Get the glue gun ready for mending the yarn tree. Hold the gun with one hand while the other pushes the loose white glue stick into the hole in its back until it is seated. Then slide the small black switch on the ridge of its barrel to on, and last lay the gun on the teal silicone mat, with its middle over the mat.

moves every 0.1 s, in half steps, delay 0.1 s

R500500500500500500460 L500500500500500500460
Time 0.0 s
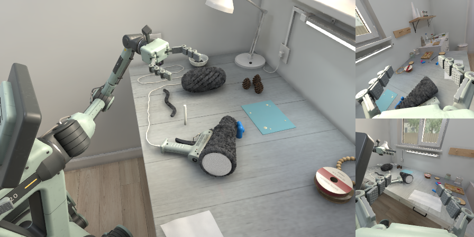C539 R435594301576507565564510424116e373666226 L502592425572507431431508428116e412658481

R503500503500500502460 L499506506502500500460
R506500508497498503460 L497516514502502502460
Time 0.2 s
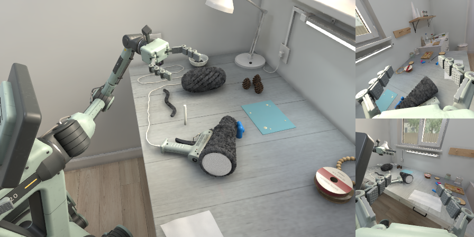C539 R435594301576507565564510424116e373666226 L502592425572507431431509428116e412658481

R515500516497498505500 L496534528505504505500
R523498526494496509460 L493552539508506508460
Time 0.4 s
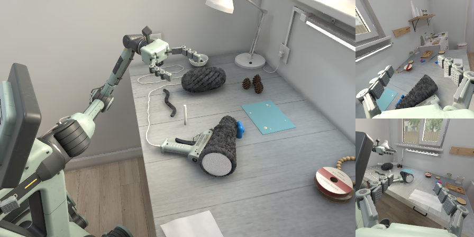C539 R436594302575509565564510424102e374664225 L502595427571509430430508429111e411659480

R529498533493496513460 L490566553510510510460
R534498539491494514461 L487580565511512513460e481522492
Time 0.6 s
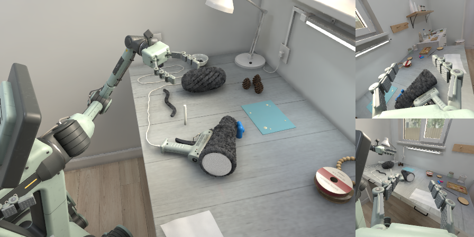C539 R439594306574514566565511425074e377660225 L501601432569513429428509431086e408661480

R536498541490494516500 L486586571513510513464e481518492
R538496541490494518500 L486588571515510514500e480510496
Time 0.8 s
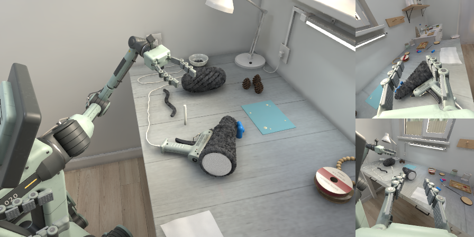C539 R444594310571521567566512426045e383654225 L499610440565520427424508435056e406664479

R538496541490494516500 L486588571515512514500e486502499
R540498542490494516500 L486588571515512516500e490498500
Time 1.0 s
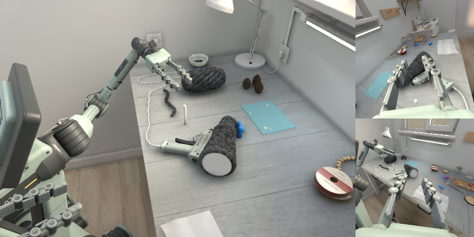C539 R448593315568528568567514427043e389648226 L498620448561527425421508439043e404665478

R538498541490494516500 L486586569515510516500e492494500
R536498541490494516500 L486588571515510514500e493492503
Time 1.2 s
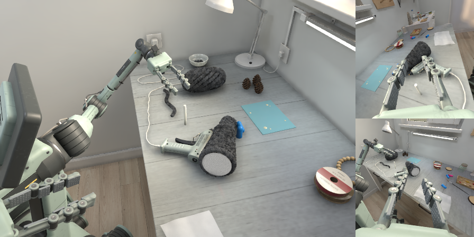C539 R452593319564535568568515428043e396642229 L496630456556534424418506443043e403665478

R538498541490494516500 L486588569515510514500e499490504
R538498541490494516500 L487584565515510514500
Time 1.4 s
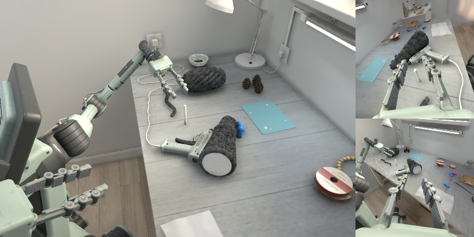C539 R456593324560542568569517430043e402636232 L494640464551541424416505447043e402665478

R534502540493494515500 L493578550513510513500
R532510540493496513500 L499568533513510513500
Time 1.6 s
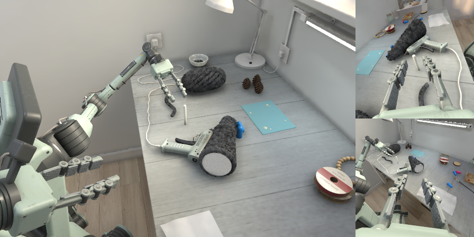C539 R461593329555548568569519431043e407631236 L493649470545547424413504450043e402664478

R529516535493496511500 L504552511512508511500e496470509
R524518530494496509500 L508538494510506509500e492472508
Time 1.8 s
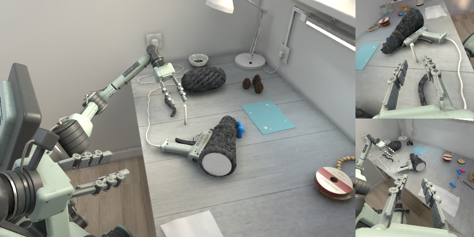C539 R464594333551553568570521431043e411627240 L493656473540552425411502454043e403662479

R516514520496498507500 L507526487507504506500e497486503
R511512515 L507514487505502503500
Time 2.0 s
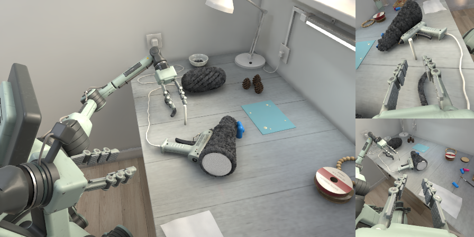C539 R466596336548556567570521432043e414626242 L494660472537556426410501456043e402659480

R505506507500500502500 L504506491
R502504502
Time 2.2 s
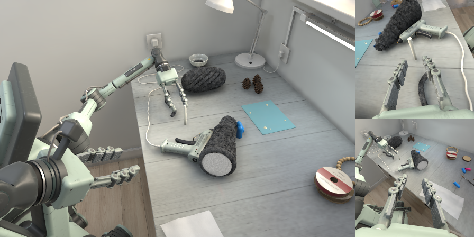C539 R467597338547557567570522432043e416626244 L495661471536557426410501457043e402658480

L500500500500500502500
hold
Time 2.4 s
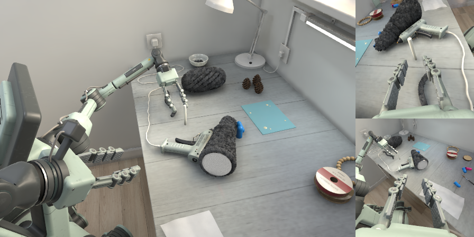C539 R468598338547557567570522432043e416625244 L495661470536557426410500456043e402658480

L500500500500500500500
L503502497
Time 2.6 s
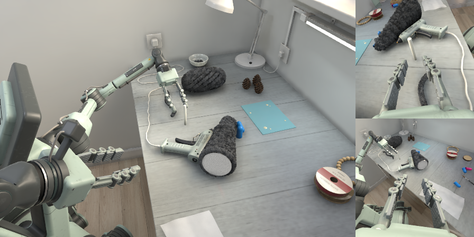C539 R468598338547557567570522432043e416626244 L495661470535557426410500457043e402658480

L506504491
L508508483
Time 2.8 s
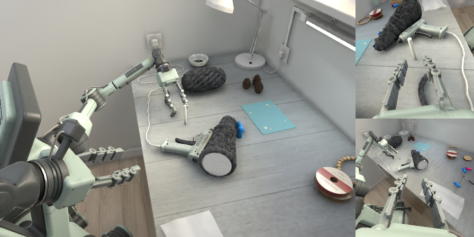C539 R467598338547557567570522432043e416626244 L495661470536557426410500456043e402658480

L512514474
L515518469
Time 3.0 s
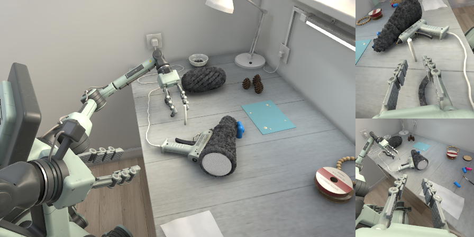C539 R467598338547557567570522432043e416626244 L496663468536557426410500457043e402658480

L515520469
L514522473
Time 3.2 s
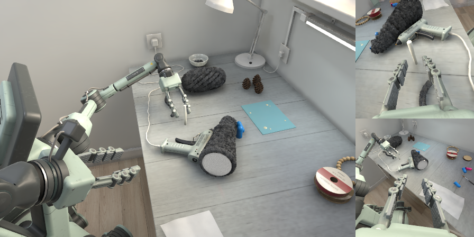C539 R467598338547557567570522432043e416626244 L498665464536557426410500456043e402659480

L512520474
L509514479
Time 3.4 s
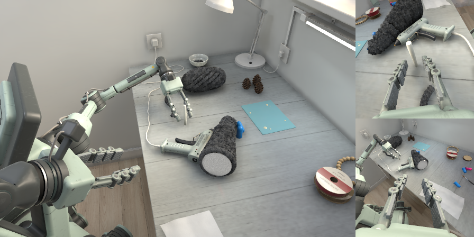C539 R467598338547557567570522432043e416626244 L500667461536558426410500456043e402660479

L507508487
L503504495e502508498
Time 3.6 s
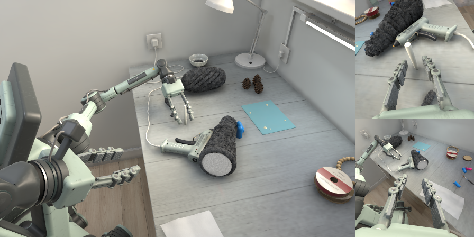C539 R467598338547557567570522432043e416626244 L500669459536557426410500457043e402661479

hold
hold
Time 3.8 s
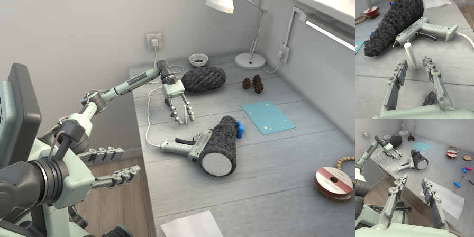C539 R467598338547557567570522432043e416626244 L501669458536557426410500456043e402662479

hold
R500500500500500500489 L500500500500500500460
L500500500500500500460
L500500500500500500460
hold
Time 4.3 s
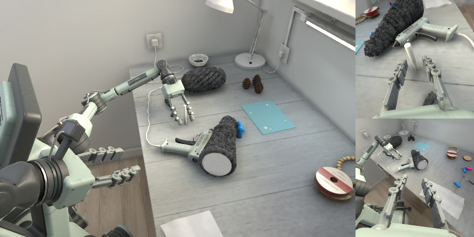C539 R467598338547557567570522432043e416626244 L501669458536557426410500456043e402662479

hold
L500500500500500500465
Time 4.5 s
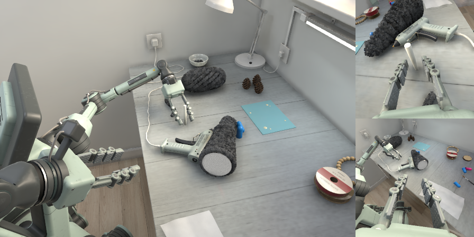C539 R467598338547557567570522432036e416626244 L501669458536557426410500456035e402662479

hold
hold
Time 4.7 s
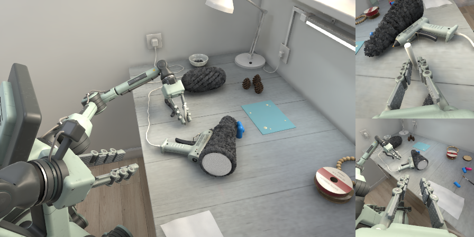C539 R467598338547557567570522432032e416626244 L501669458536557426410500456010e402662479

hold
L500496500
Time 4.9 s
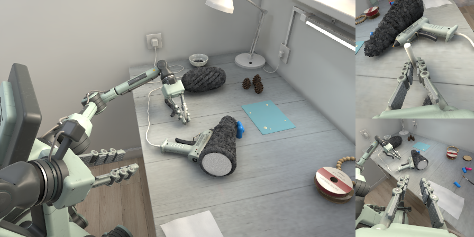C539 R467598338547557567570522432032e416626244 L501669458536557426410500456009e402662479

L500488500
L500474500
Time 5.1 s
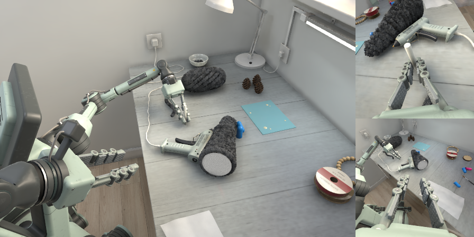C539 R467598338547557567570522432032e416626244 L501669459536557426410500456009e402662479

L500462498
L496452489
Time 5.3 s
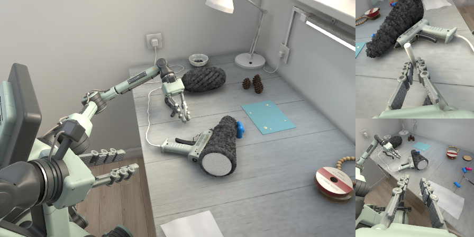C539 R467598338547557567570522432032e416626244 L501666459536557426410500456009e403661479

L492446473502500500500e505490503
L488448452
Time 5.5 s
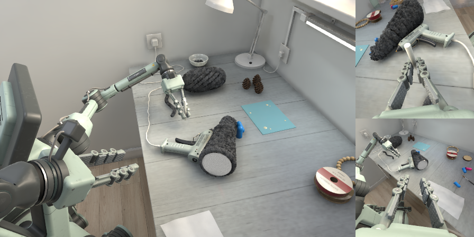C539 R468598338547557567570522432032e416626244 L500661458536558426410500456009e403659480

L484454433502502502500
L478460417503502503500
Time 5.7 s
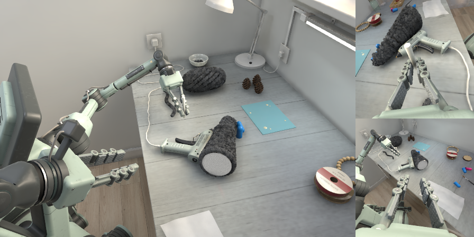C539 R467598338547557567570522432032e416626244 L499655452536559427410500456009e404658480

L475464404505502503500e496494501
L474466398503502503500e500494502
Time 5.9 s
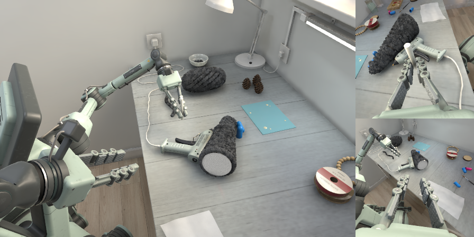C539 R468598338547557567570522432032e416626244 L497650443534560428410500457009e403656481

L474464398503502503500e509488504
L474464398503502503500e519482506
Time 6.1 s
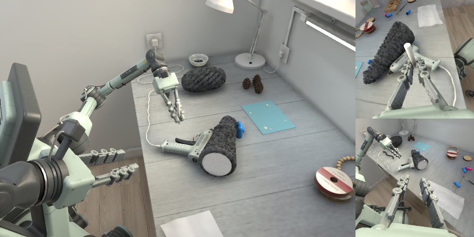C539 R467598338547557567570522432032e416626244 L494647432534563430410500457009e403655481

L474466398503502503500e529478507
L474466398503502503500e539474507
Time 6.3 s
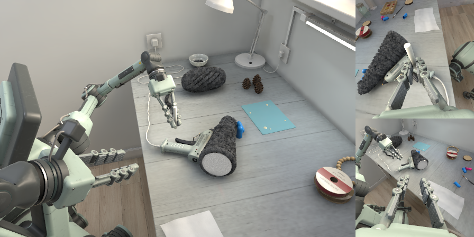C539 R467598338547557567570522432032e416626244 L491643421533564431410500457009e405653482

L474464398503500503500e552468506
L474466398503500503500e567466503
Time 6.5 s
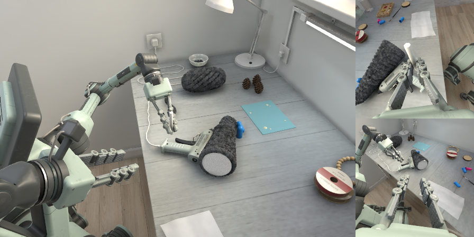C539 R467598338547557567570522432032e416626244 L488639409532566432409500458009e409650482

L474466398503502503500
L474464396503502503500
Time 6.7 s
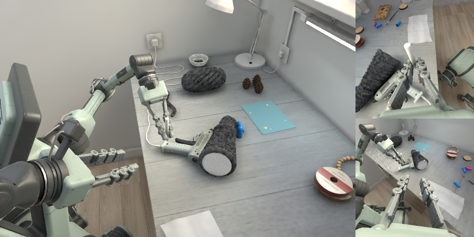C539 R467598338547557567570522432032e416626244 L485635398531568434410500457009e416646483

L474464396503502503500
R502502500 L474466398503502503500
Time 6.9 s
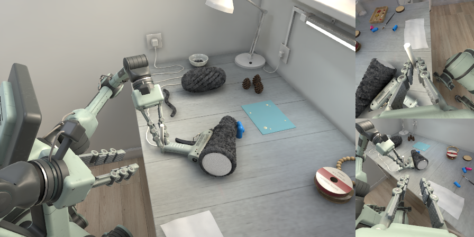C539 R467598338547557567570522432032e416626244 L482631386530570435409500458009e427641482

R503504503 L474464398503502505500
R506508510 L477466402503502503500
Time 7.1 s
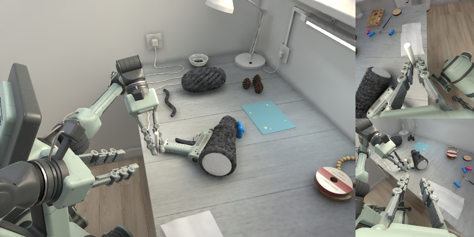C539 R468598338547557567570522432032e416626244 L479628375529572437409500458009e441635479

R511512515 L481470414503500503500
R516518522 L483478432502500502500e595470423
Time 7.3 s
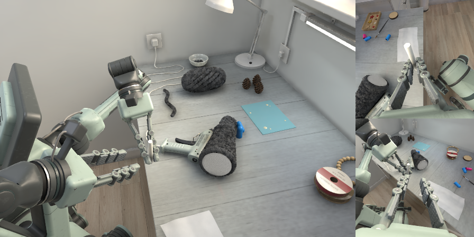C539 R468598339547557567570522432032e416626245 L476624364528573438409499459009e459631470

R518524529 L486484452e556472443
R520526531 L492490472500500500500e530482468
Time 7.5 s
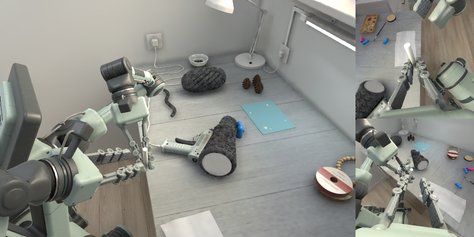C539 R470600341547557567570522432032e418627246 L474621356527574439409499458009e471627460

R519522527 L498496489
R514516520 L500498498
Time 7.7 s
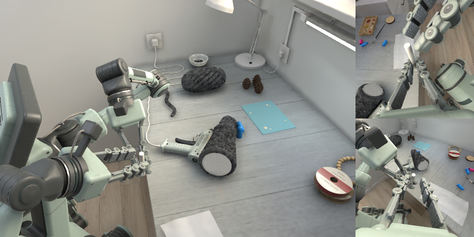C539 R472603344547557567570522432032e419628247 L473620353527575439409499458009e475625456

R509512514
R505508507
